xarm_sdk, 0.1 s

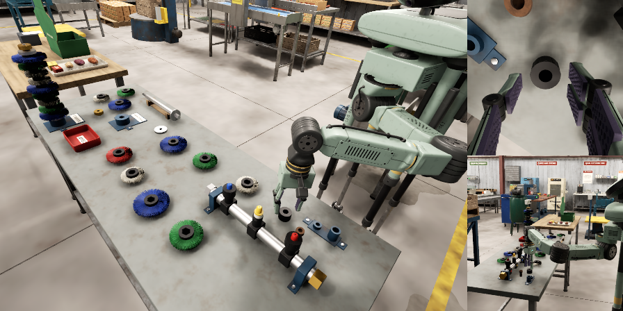R 709 116 57, 0 0 -100, 85 -52 0, 52. Base. Camera 1126 441 617, -44 -66 -61, -85 52 5
arm.set_servo_cartesian([708.7, 115.5, 56.9, 180.0, 0.0, 58.4])
arm.set_gripper_position(369)
base.move(0.0, 0.0, 0.0)

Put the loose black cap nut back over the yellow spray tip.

arm.set_servo_cartesian([708.7, 115.5, 55.9, 179.9, -0.1, 58.3])
